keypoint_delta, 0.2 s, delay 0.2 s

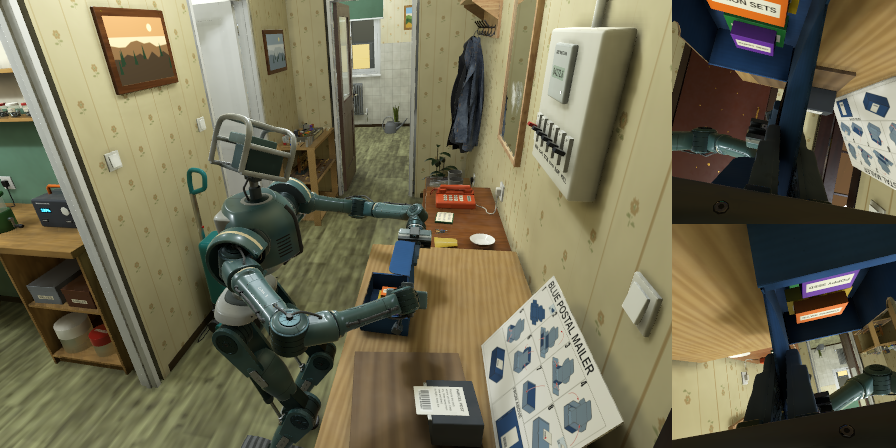R 172 729 948, 19 57 80, -97 -1 24, 7. L 208 693 1090, -24 41 -88, 96 0 -26, 9. Base. Camera 856, -3 44 90, 100 7 0

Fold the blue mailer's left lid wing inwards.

R499499500539502488464502507 L499507500496502501514502496 B500500500
